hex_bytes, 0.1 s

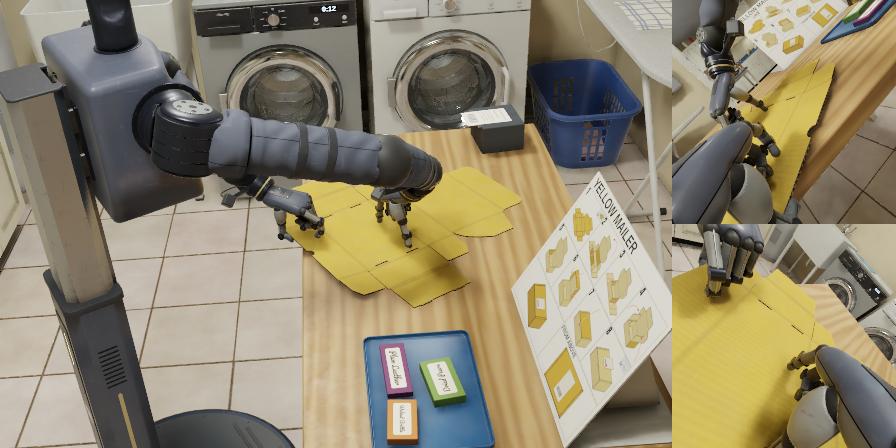R 57 1072 1606, 0 100 1, -49 -1 87, 74, tips 15 -15 121, 15 104 124, 6 43 74, -10 40 66, -21 39 60. L -139 1081 1600, 28 96 -10, -90 30 31, 34, tips 16 -13 110, 15 -80 111, 6 -43 74, -10 -40 66, -21 -39 60. Base. Camera 1084, -4 55 84, 100 7 0

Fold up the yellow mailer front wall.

8008008008008008006398008008008008008008008008008008008008008008007F27D77A5800800800A65800800800800800800800800800800800800800800800800800800
